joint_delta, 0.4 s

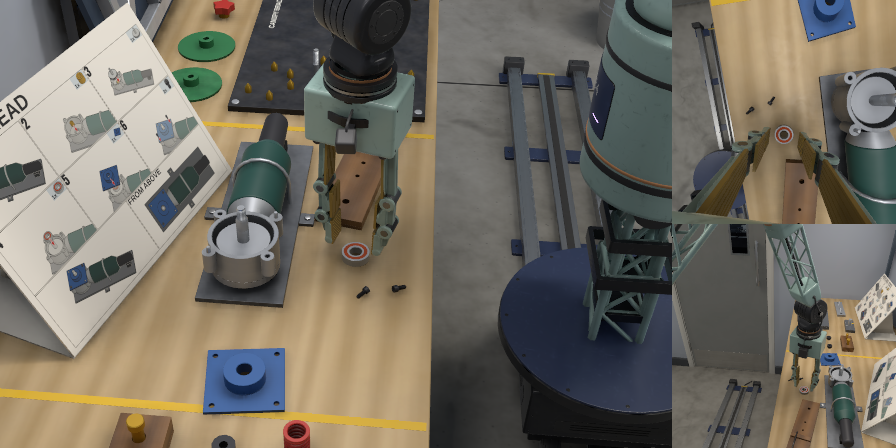R joints -43 41 114 0 24 -31, 542 474 53, 0 0 -100, 96 -28 0, 56. Torso joints 164. Camera 485 1420 889, 7 -75 -66, -100 -9 0

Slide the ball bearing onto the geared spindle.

R500503500502498498500
